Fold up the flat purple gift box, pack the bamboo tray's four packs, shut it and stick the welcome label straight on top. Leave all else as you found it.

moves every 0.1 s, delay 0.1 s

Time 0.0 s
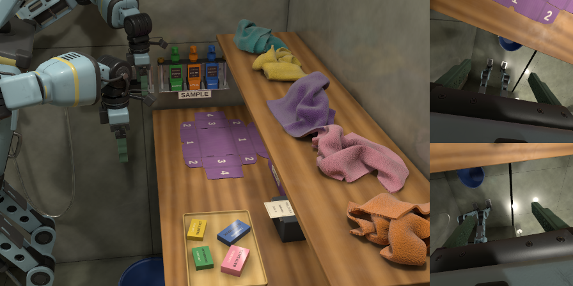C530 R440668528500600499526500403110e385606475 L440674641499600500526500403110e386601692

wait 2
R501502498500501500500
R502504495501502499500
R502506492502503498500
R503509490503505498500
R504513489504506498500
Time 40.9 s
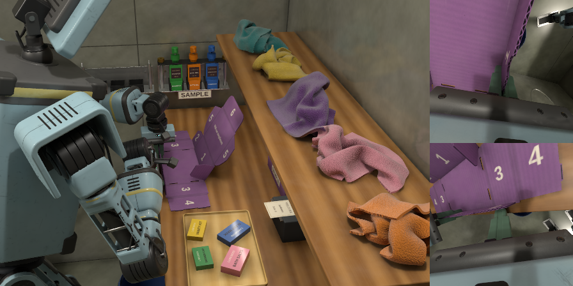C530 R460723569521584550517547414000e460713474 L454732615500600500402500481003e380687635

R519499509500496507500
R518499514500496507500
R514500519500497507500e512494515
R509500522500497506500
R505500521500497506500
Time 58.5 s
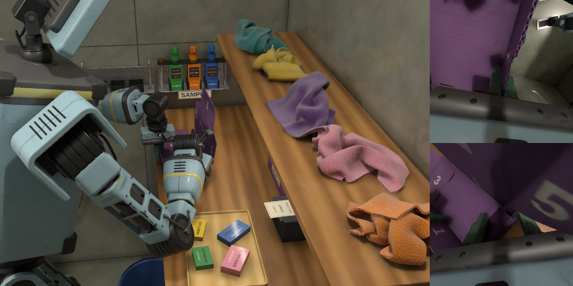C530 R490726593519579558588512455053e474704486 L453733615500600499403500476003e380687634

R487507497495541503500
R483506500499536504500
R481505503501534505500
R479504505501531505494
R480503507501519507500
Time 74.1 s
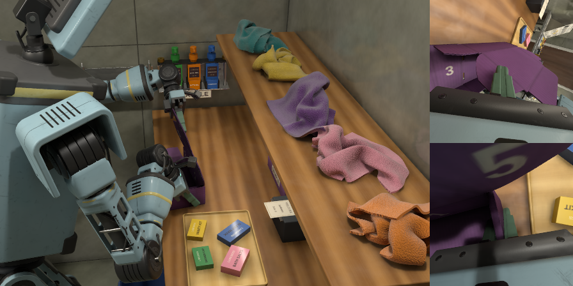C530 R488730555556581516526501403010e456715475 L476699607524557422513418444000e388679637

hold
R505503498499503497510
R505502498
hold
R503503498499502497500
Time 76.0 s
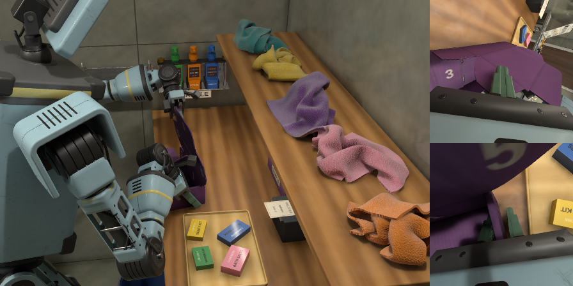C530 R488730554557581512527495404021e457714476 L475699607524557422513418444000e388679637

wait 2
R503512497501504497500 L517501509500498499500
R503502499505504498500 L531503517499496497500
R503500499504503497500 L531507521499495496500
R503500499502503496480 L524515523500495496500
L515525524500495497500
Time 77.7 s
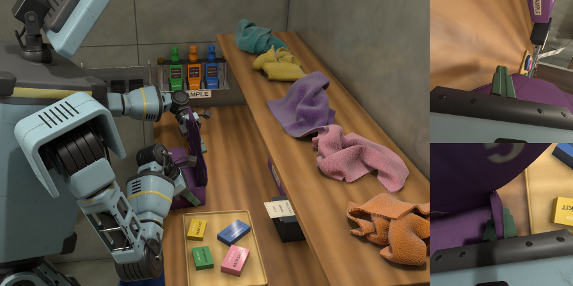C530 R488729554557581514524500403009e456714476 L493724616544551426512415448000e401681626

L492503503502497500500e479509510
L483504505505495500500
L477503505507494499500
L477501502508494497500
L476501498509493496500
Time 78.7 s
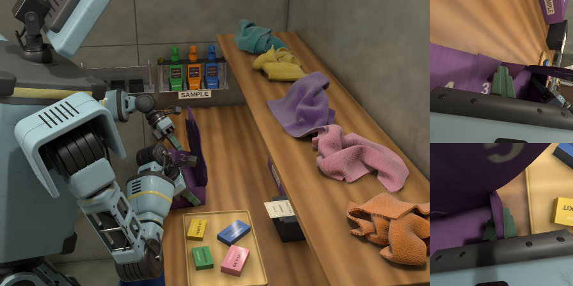C530 R488729555557581515525500403009e456714475 L474725613560566455519434428000e366691636

L497500476510500502500
L502501476508500502500
L506500479506500501500
L508500483505500501500
L511500486504501502500
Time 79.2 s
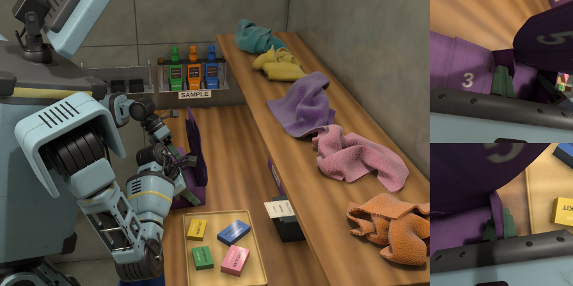C530 R488729555557581515525500403009e456714475 L474724601558574467521447418000e367692635

L514500488504501502500
L514501491504500501500
L513501494503500501500
L509501498502500501500
L502501500500500500500
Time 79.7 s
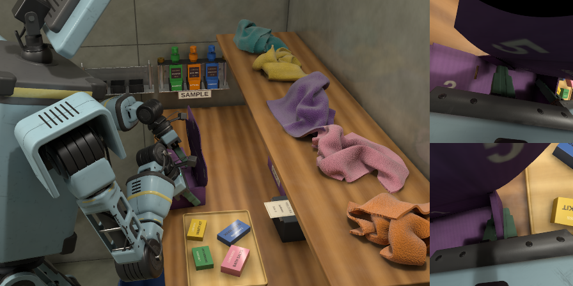C530 R488729555557581514524500403009e456714475 L480724596556578472521454414000e376693632

L490501506497500499500
L480499514495500499500
L475491522496501500500
L474482527498501502500
L472476524500502504500e478480521
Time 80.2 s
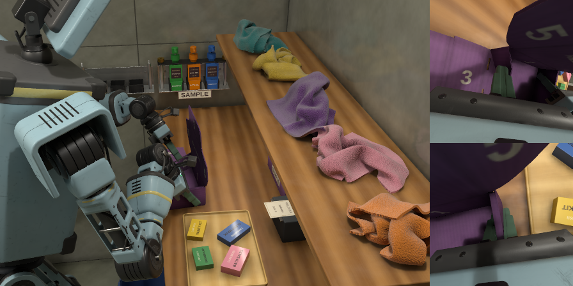C530 R488729555557581514524500403009e456714476 L472722603556576468521450416000e368691635

L470474517500502504500e478479520
L465480509500502503500
L458491502500502504500
L457503497500502504500
L461514495501502504500
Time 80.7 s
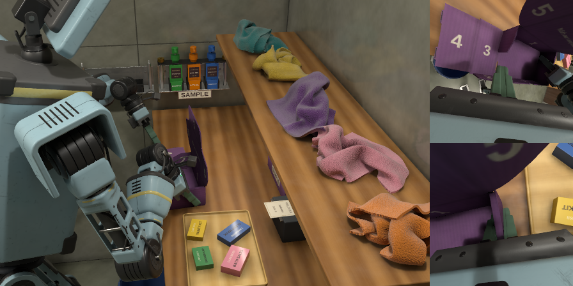C530 R488729555557581514524500403009e456714476 L452712609550580467521452415000e353682645

L475527493500502503500
L490533493500502503500
L498523496
L500508499
hold
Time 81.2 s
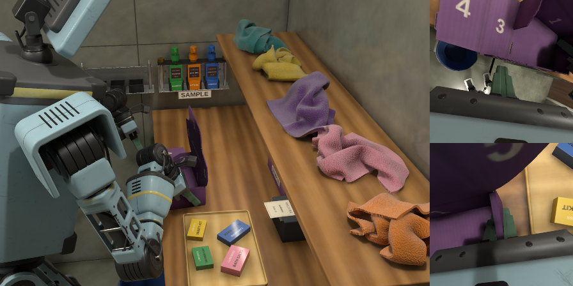C530 R488729555557581514524500403009e456714476 L442723606546582466521453414000e343683643

hold
hold
L501500500
L502500500
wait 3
L510501506499502504500
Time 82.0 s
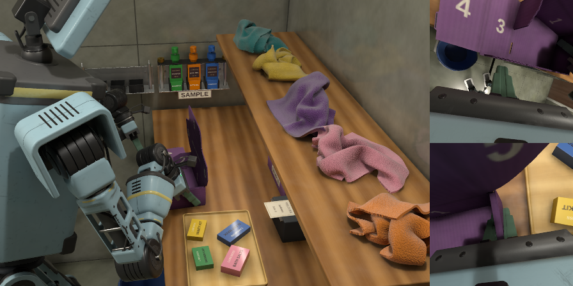C530 R488729555557581514524500403009e456714476 L442723606545582466521453414000e344683643

L518501511498504507500
L521499509497504508500
L521499505497504507500
L522500500497504506500
L522500495497504506500
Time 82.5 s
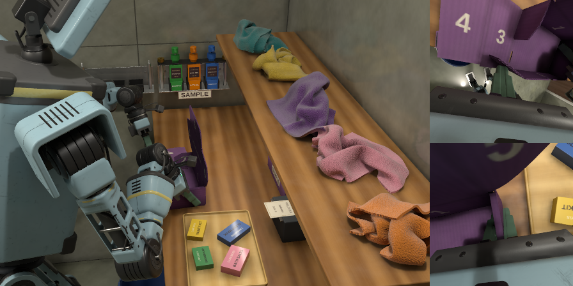C530 R488729554557581514523500403009e456714476 L450723609534585460521452415000e357684643

L521500489497503506500
L519500484498503506500
L514501482498503506500
L510500483498503505500
L506500483498503504500
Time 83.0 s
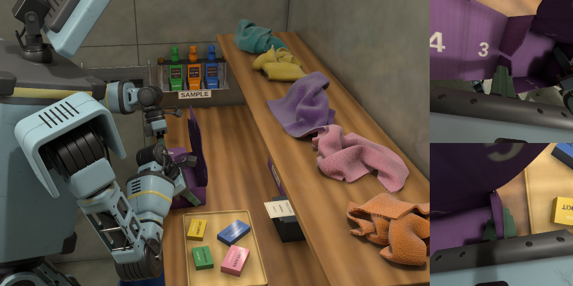C530 R488729554557581514523500403009e456714476 L460723603521586454521450416000e374684640

L503500482499503504500
L499501482499502504500
L496501483499502504500
L492501485499502504500
L492501488499502503500
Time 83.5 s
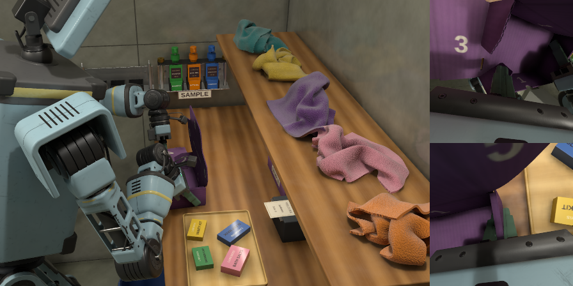C530 R488729554557581514523500403009e456714476 L461723594512587452521450416000e380685636

L495501493
L499500499
L506500510501498498500
L511500521501497496500
L508501526501497494500
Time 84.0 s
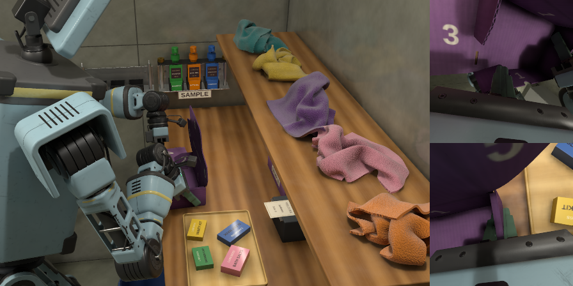C530 R488729555557581514523500403009e456714476 L459723592511587451521450416000e380686636

L502501526502496492500e482496510
L492501522503492488500
L485501517503489483500
L482503514503488481500
L482503514503488481500
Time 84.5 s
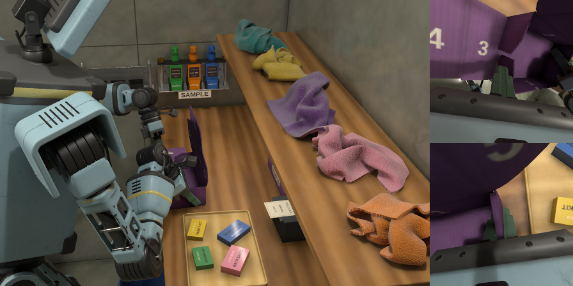C530 R488729555557581514523500403009e456714476 L458724604533584457521449416000e365686641

L481504512504488481500
L481506510504488480500
L481508508503487480500
L481510508503487480500
L481510507504488481500
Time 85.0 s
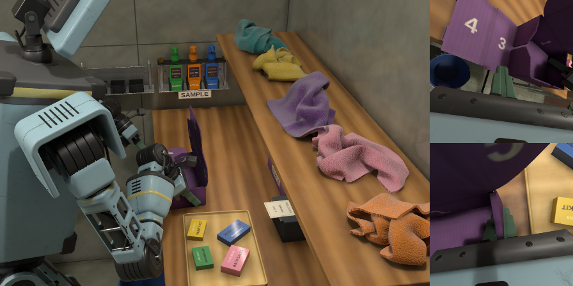C530 R488729555557581514523500403009e456714476 L447726610570567475521447418000e334687638

L482510505504489482500
L489506503502493489500
L496503501
L501501501500500499500
L501501500
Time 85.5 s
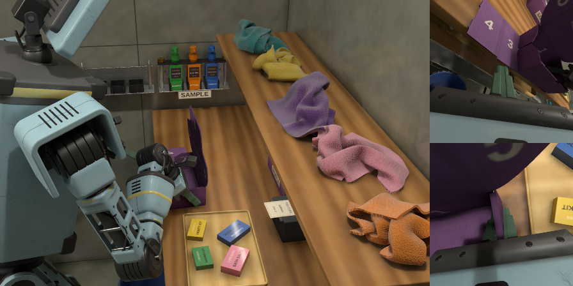C530 R488729555557581514523500403009e456714476 L440729612587549489520445419000e317691628

hold
R502506499501500498500
R502506498505500499500
R502506498509500500500
R502506497511500501500
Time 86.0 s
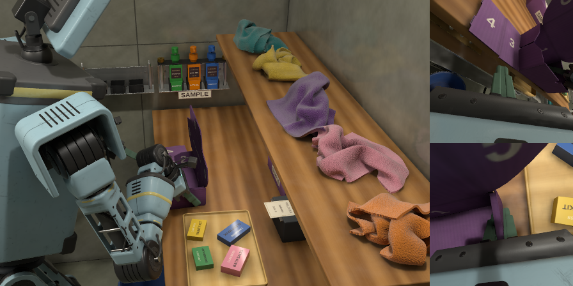C530 R488729554556581518523505403009e456714474 L440730612587548489520445419000e317691628

R503506497510500501500 L503500500
R502506498506500500500 L513500500
L525500499499500500500
L530500499
R502506499499500498500 L528499499499500500500
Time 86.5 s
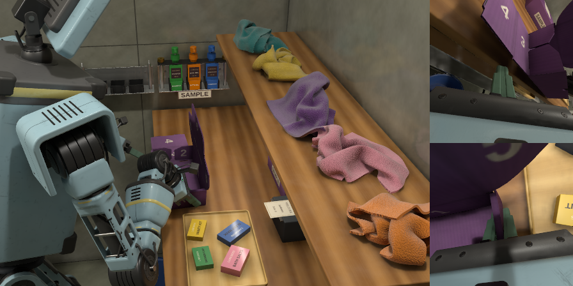C530 R488729554554580527523517404009e454715468 L447729612587548488520445419000e322694627

R502508499495500497500 L519498502497500499500
R502511500490500496500 L510496504494501499500
R501512501488499496500 L508493502488503500500
R501514500489499496500e506498509 L511490500484505502500
R501515500489499496500 L513487498482507502540e521469535
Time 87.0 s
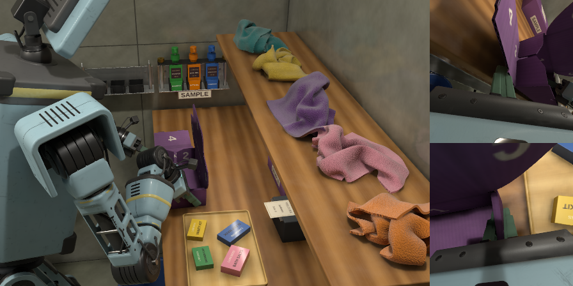C530 R489729554557580518522506403010e454715473 L455728612586546480518434427000e331694631

R501516499491498497500 L512489498483507502540e521472529
R501516499493498498500 L512492500485505501540e516487514
L513491495485505500529e514502501
L515491490485506500500e513515491
L516490489485506499504e514521486
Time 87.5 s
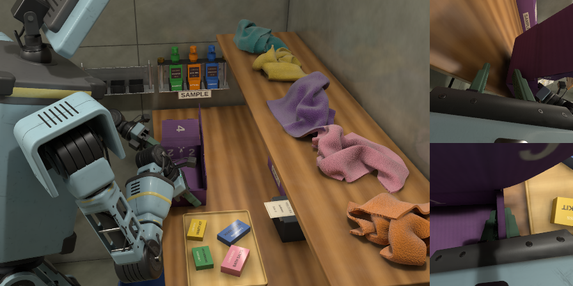C530 R489729554558580515523502403014e456714474 L460724611582540459513417446044e340684642

L515488491484504498500e513519486
L515484490483503497500e513517487
L516482489483503497500e514516487
L516483487487502498500
L515490487503502502503
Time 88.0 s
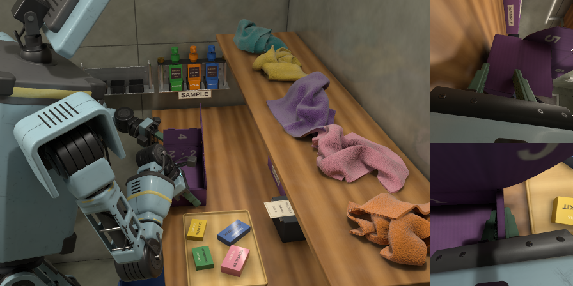C530 R489729555558580514522501403013e456714476 L467716607580522445507404472047e347694635

L512500487519501506500
L507503492519500505500
hold
hold
L501503496501501501500
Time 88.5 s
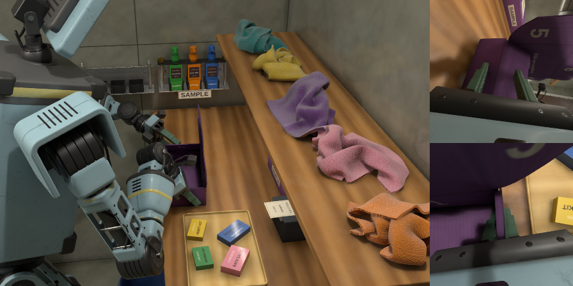C530 R489730555558581511523497403012e457714477 L472714604579535450511412455050e353686642

L501503496501501501503
R502514497500505498500 L510504495508507503500
R502514496500513498500 L524506493520518506504
R502514496499514497500 L525507491528519508500
L515510491529511508500
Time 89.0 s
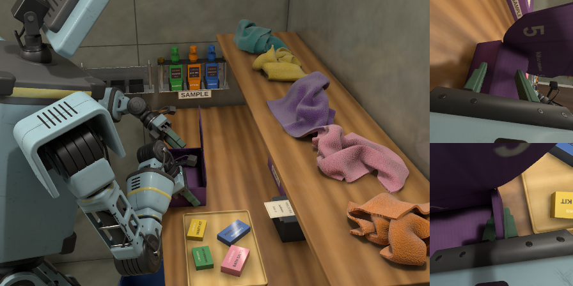C530 R488730554557582505512497401010e455715480 L477714603569549447507423437054e362684643

R502513499499503496500 L506514491528505507500
L502517491527503507500
L501521491526503507500
L501524493524502507491
L500524495520502507500
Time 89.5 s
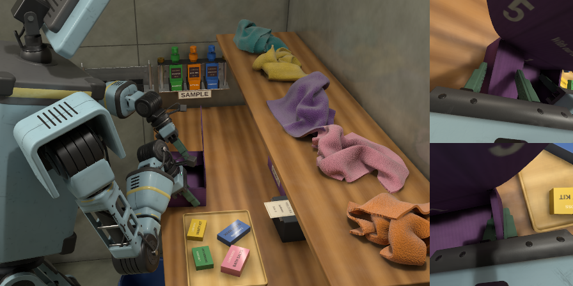C530 R488730554558582504508499400009e453715481 L479721601557579476507466406055e377676644

L499524497515502507479e517500493
L498523499514501506500e514501493
L498521498514501504490e513503492
L500516502510501502490
L503511504503501501490
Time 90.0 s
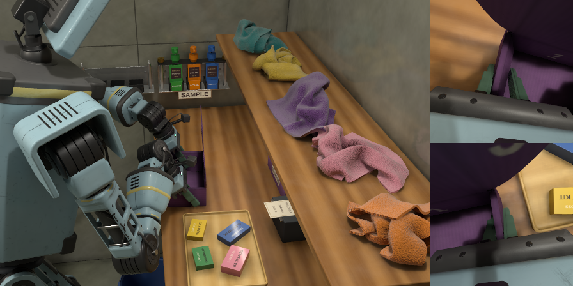C530 R488730554558582504508499400009e453715481 L479728603551586503508499400028e385675641

L504510506500500502490
L504510506501499502490
L504510506502499497490
L505510506503499491490
L505514505503499491490
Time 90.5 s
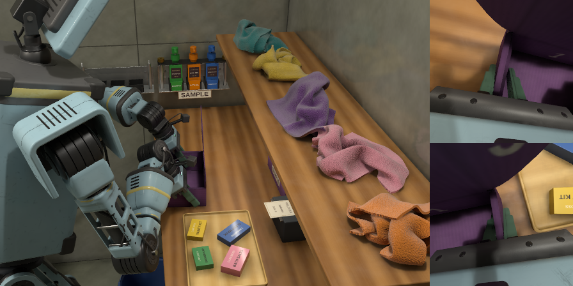C530 R488730554558582503508499400009e453715482 L479728604554584502506498400021e385675641

L504520503502498495490
L503521502502498499491
L502518500501499501493
L501515499501499501494
L501515499501499501494
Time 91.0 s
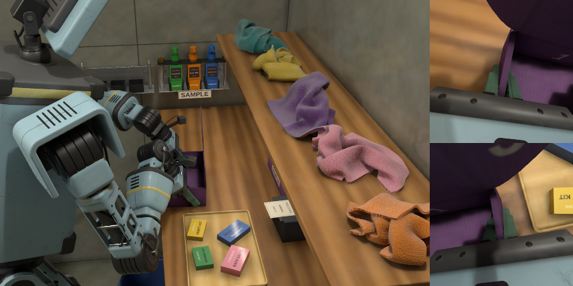C530 R488730554558582503508499400009e453715481 L480730605560580503506499400011e381677641

L501515499501499501495
L501515498501498501495
L501514498500498500495
L501514498500498500506
L502516500503498501500
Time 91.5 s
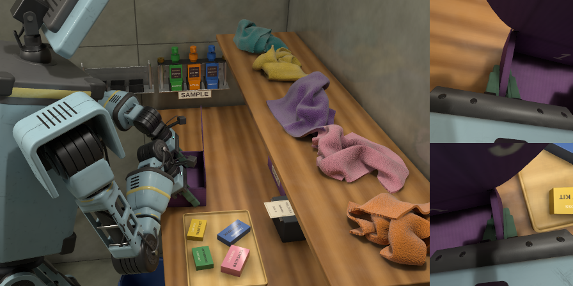C530 R488730554558582503508499400009e453715481 L480730605559580504506500400009e382677641

L502517503508498501500
L503517504509498500500
L503517503506497500506
hold
hold
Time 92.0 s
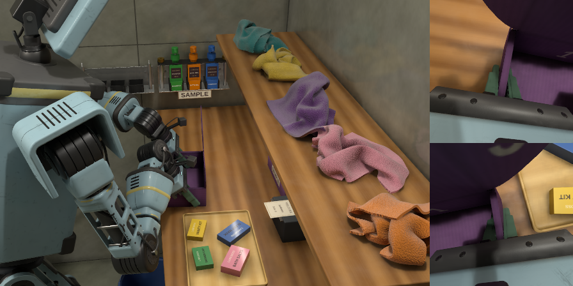C530 R488730554558582503507499400009e453715482 L480731606559581507505505400011e383677641

L503519503
L503521503504497500500
hold
hold
hold
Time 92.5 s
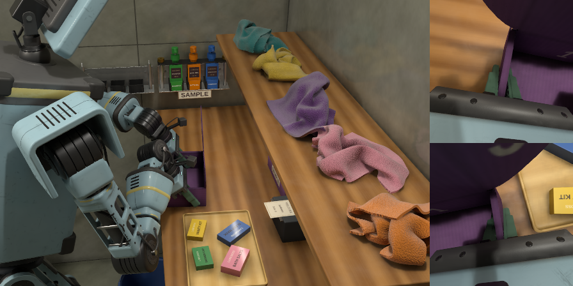C530 R488730554558582503507499400009e453715482 L480731606559581507505506400011e383678640

hold
R502509499499500496506 L503505501499497499517
R502504499501500496500 L503492499495497498500e498498502
L504489499496497497500
hold
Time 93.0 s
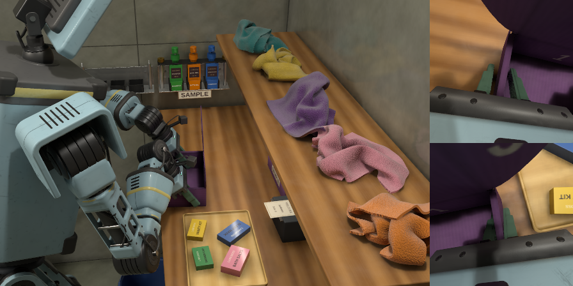C530 R488730554558582504508500400009e453715481 L481728605559581504506500400028e382677641

hold
R502504498 L500502500
hold
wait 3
L499503500
L499505500
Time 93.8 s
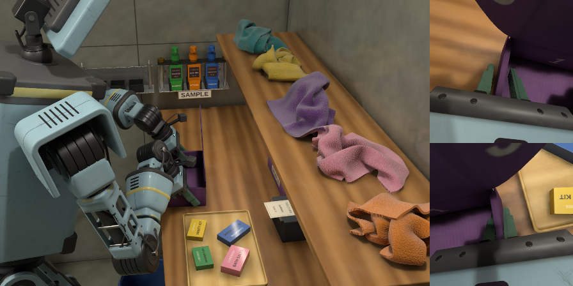C530 R488730554558581505508500400009e453715481 L481727605560580505508500400028e382677641

R502504498500500497500
hold
hold
L500516503506500501496
L500529505512500502500
